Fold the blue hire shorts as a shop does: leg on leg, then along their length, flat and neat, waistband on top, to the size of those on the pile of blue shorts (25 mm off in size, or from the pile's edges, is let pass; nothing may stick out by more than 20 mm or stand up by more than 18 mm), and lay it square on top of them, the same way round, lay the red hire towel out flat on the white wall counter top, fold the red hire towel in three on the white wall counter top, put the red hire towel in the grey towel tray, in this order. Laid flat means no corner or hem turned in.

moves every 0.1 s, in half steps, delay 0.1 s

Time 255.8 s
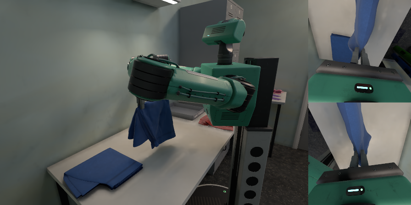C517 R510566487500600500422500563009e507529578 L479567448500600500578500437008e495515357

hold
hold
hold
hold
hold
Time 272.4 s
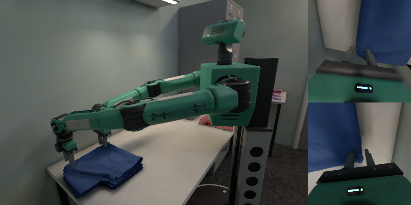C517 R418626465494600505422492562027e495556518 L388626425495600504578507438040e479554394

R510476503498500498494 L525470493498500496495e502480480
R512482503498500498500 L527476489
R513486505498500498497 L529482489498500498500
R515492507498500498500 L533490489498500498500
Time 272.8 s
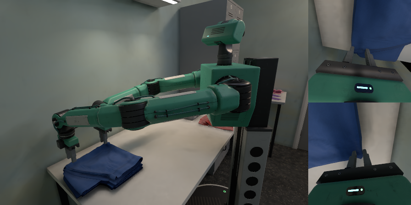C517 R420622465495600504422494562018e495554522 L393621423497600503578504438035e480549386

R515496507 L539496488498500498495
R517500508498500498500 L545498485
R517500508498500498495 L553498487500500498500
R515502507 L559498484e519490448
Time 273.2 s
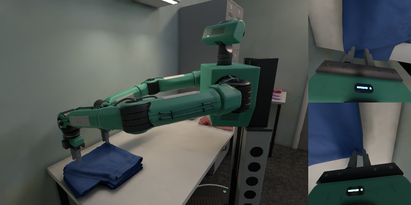C517 R423622467497600502422496563013e494554526 L401621420498600502578503438030e482547375

R511502505 L565500483500500498495
R506504503 L569500483498500498500
R504508502 L573502482
R502510502 L575500482
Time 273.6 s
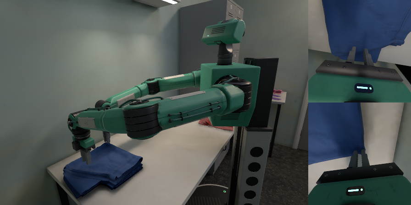C517 R424623467497600502422496563013e494554529 L415621416498600501578502438025e488545362

R502512502 L575500482500500498495e527494451
R504516502 L573500484e528494457
R504518504 L573502484e526494459
R502516502500500500500 L569502485500500498500
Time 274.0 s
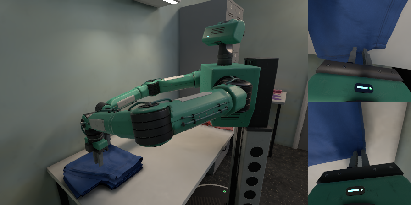C517 R424627467497600502422496563013e495556528 L431622413499600500578501438020e495544350

R502518502 L567502485500500498495
R502516502 L561500486
R504516502 L555500488
R504512502 L547500491
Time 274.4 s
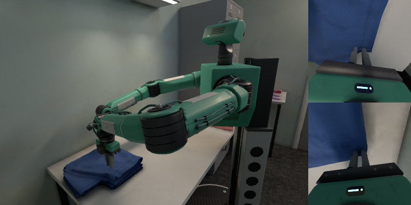C517 R424631467497600502422496563013e495558527 L444623409499600501578501438015e502543341

R502510502 L538500494
R502506502 L522500498
L508500501498500498497
hold
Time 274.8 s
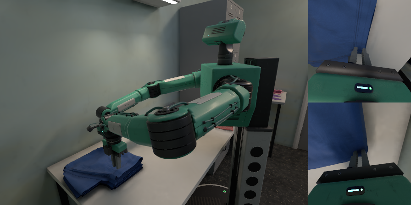C517 R424632467497600502422496563013e495559526 L451623408500600500578500438015e506543337

L500498502500500500500
hold
hold
R504502502
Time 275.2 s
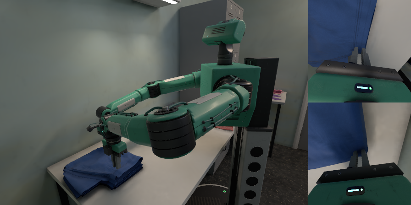C517 R424632467497600502422496563013e495559527 L450623408500600500578500438012e505543337

L502498502
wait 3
L500498502
L498500502
L498500502
hold
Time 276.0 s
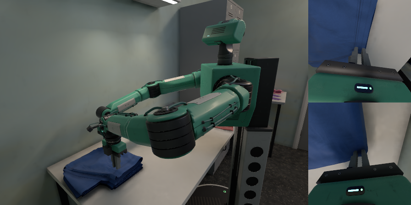C517 R424632467497600502422496563013e495559527 L450623408500600500578500438012e505543337

hold
L502506504
L503514506
L505520506
L505522506
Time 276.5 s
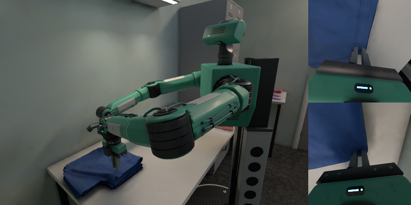C517 R424632467497600502422496563013e495559527 L450625409500600500578500437012e505544338

L503522506
L501522506e491506511
L503518506e491502509
L502510504
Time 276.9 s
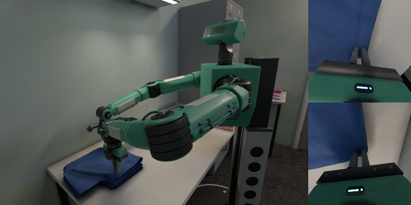C517 R424632467497600502422496563013e495559526 L450630410500600500578500438012e504546339

L502504502
L498498498
L495502494
L495500490
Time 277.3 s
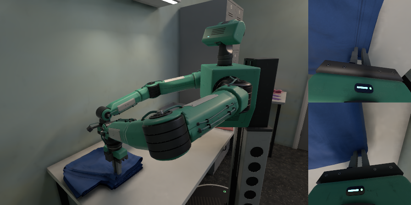C517 R424632467497600502422496563013e495560527 L450632410500600500578500438012e503546339

L493500489
L491500489
L491498489
L493498491
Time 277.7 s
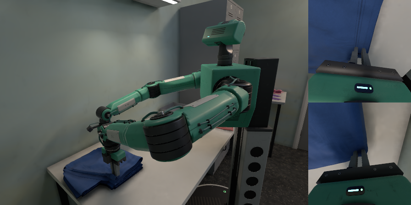C517 R424632467497600502422496563013e495560527 L448633407500600500578500438012e504547339

L493498491
L493500491
L495498490
L495498492
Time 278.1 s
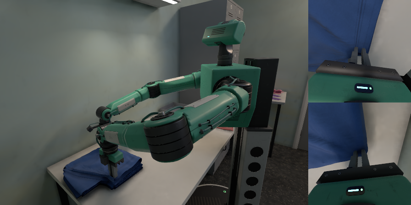C517 R424632467497600502422496563013e495560527 L446633405500600500578500437012e504547338

L495498492
L495500492
L495498492
L495498494
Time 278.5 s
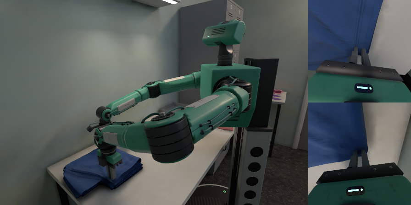C517 R424632467497600502422496563013e495560527 L445633403500600500578500437012e504547338

L495498494
L498500496
L498502496
L500502498
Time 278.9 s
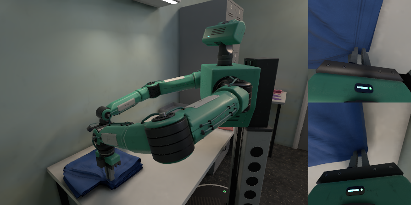C517 R424632467497600502422496563013e495560527 L444633401500600500578500438012e505547338

L500504498
L500506498
L500506500
L500504500
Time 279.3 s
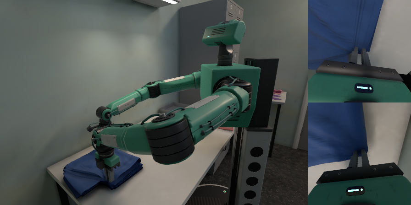C517 R424632467497600502422496563013e495560527 L443634401500600500578500437012e505548338

hold
hold
R504494502 L502496500
R504484502 L502488500
R504474502 L500480500
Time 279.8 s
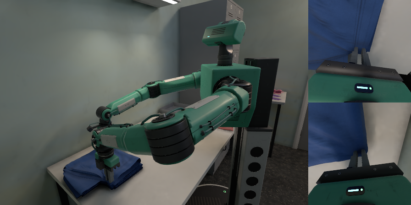C517 R424632467497600502422496563013e495560527 L443634401500600500578500437012e505548338

R504468500 L502476502
R504468500 L502474502
R506472499 L502474500
R512474495 L500474500
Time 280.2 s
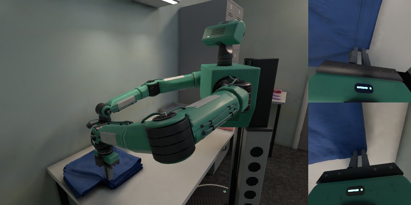C517 R424626467497600502422496563013e495557528 L443630400500600500578500438012e505546337

R521476486500500498500 L498474498
R534478474498500498500 L493474495
R545480465498500498500 L491474491
R552480458498500498500 L489474489
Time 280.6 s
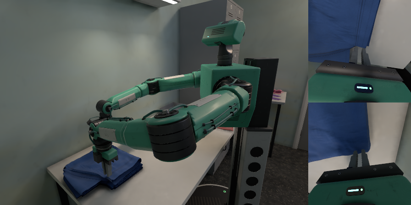C517 R428622464498600502422497563013e494554530 L442625400500600500578500438012e506545336

R556484456498500496500 L487472487
R554488456 L482472486
R552492458 L480472486
R550494461 L480474484
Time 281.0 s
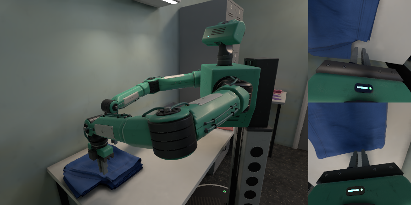C517 R439619455500600501422499563013e494553530 L438620397500600500578500438012e506543336

R546498463 L480474484e495486507
R546500463 L480474482
R548500463 L480474484
R548500461 L480478484
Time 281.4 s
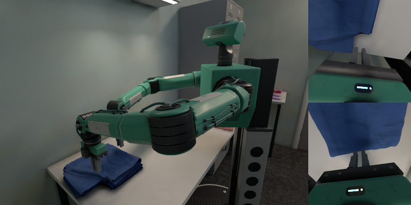C517 R449619446500600501422499563013e494553528 L433614393500600500578500437012e506540336

R548502461 L480478486
R546504463 L482480486
R545504467 L485482488
R539504470 L487484489
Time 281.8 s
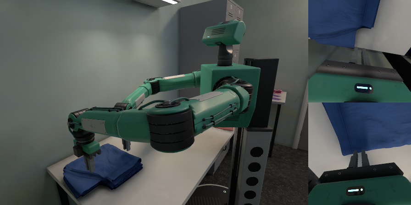C517 R459619438500600501422499563013e494553524 L429610389500600500578500437012e505539337

R536502474 L491488493
R530502479 L496492496
R523502486498500500500
R513500493 L502498502
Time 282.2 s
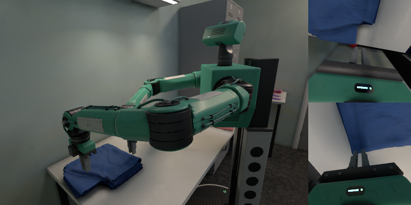C517 R467620432500600501422499563013e495554520 L426608387500600500578500438012e505539338

hold
hold
R502498502
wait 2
R500498500
hold
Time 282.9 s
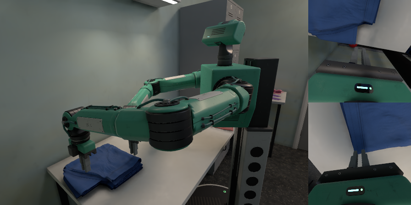C517 R468621431500600500422500563013e495554520 L426608387500600500578500438012e505539338

hold
hold
R507504505
R509512507
R509518509
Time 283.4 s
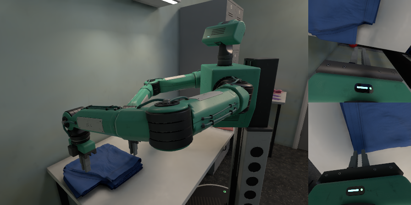C517 R468621431500600500422500563013e495554520 L426608387500600500578500438012e505539338

R509518509
R509518507
R509520505
R504520504
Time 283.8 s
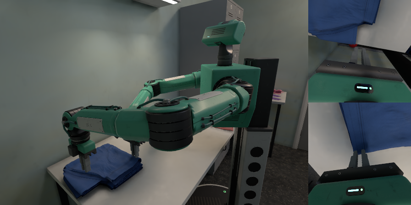C517 R469625432500600500422500563013e495556521 L426608387500600500578500438012e505539338

R502518504
R502516502
R502516502
R502516502
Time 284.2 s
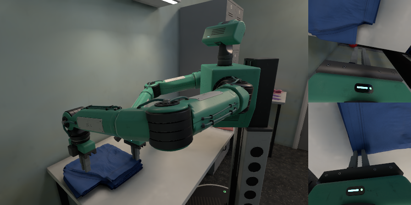C517 R470630432500600500422500563013e495559521 L426608387500600500578500438012e505539338

R502516502
R502514502
R502512502
R502510504
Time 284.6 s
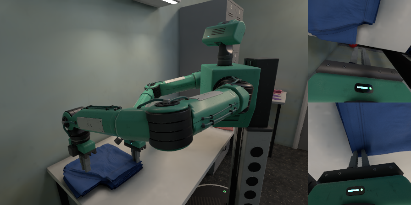C517 R470633432500600500422500563013e496561521 L426608387500600500578500438012e505539338

R504510504
hold
hold
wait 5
R502500504 L495500509
